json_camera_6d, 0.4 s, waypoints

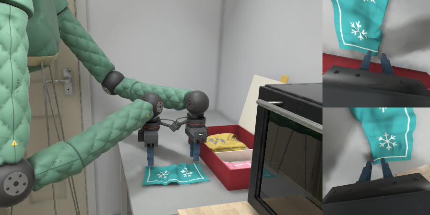R -40 192 1055, -2 97 26, 7 26 -96, 28. L 126 183 1095, -1 97 26, -22 -25 94, 28. Base. Camera 506, 1 -97 -26
{"right": {"position": [-0.040, 0.192, 1.055], "rotation": [0.997, -0.001, 0.076, 0.073, 0.261, -0.963], "gripper": 0.028}, "left": {"position": [0.126, 0.183, 1.095], "rotation": [-0.976, 0.043, -0.215, -0.219, -0.254, 0.942], "gripper": 0.028}, "base": [0.000, 0.000, 0.000]}

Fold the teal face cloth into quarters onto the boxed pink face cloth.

{"right": {"position": [-0.039, 0.222, 1.059], "rotation": [0.997, -0.007, 0.074, 0.074, 0.264, -0.962], "gripper": 0.027}, "left": {"position": [0.126, 0.214, 1.096], "rotation": [-0.976, 0.048, -0.213, -0.218, -0.264, 0.939], "gripper": 0.028}, "base": [0.000, 0.000, 0.000]}
